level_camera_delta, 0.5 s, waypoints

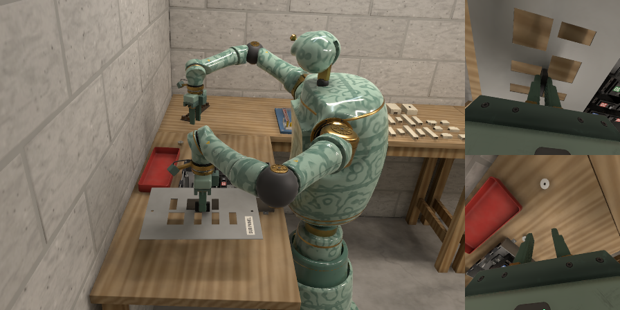R -129 647 1516, 0 100 0, 43 0 90, 36. L -60 680 950, 0 100 0, -5 0 100, 10. Base. Camera 1661, 2 47 88, 100 -4 0

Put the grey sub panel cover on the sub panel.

R500500500 L548474683501504500490 B500500500
